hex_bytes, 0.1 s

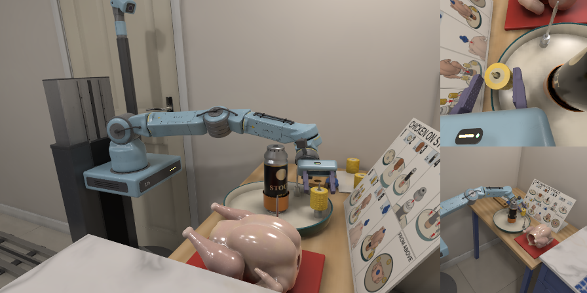R 224 314 682, -20 53 -82, -97 0 23, 56. Base. Camera 401, -1 26 97, 100 5 0

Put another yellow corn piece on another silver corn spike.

8887E87227FA7FC88F3A7800800800
